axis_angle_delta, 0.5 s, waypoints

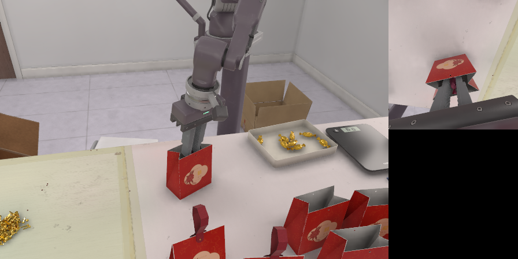R 562 154 117, -6 -16 -99, 94 -33 0, 15. Camera 1095 471 581, -72 -42 -55, -52 85 3

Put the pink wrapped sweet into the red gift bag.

position: -0.1 -0.2 -4.3; rotation: 0.96 -0.28 -0.01 3.6; gripper: 1.3
